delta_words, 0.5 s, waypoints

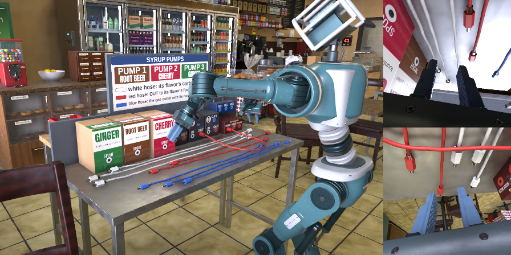R 352 407 1623, 29 82 49, -86 -1 52, 30. L -83 405 1268, -52 82 -22, 41 2 -91, 30. Base. Camera 1326, 0 27 96, 100 -2 0

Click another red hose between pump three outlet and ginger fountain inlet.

R right 34 down 44 near 35 cw 17 L left 36 down 48 near 72 ccw 14 B500500500
